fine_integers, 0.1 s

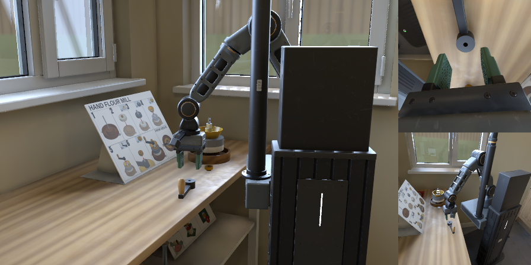R 32 382 862, 0 -1 -100, 12 99 -1, 50. Base. Camera -1286 192 1274, 97 12 -22, 12 -99 0
3168,38225,86238,-1941,-31325,94,4987,0,0,0

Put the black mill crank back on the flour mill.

3263,38249,85227,-1952,-31322,87,4987,0,2,0
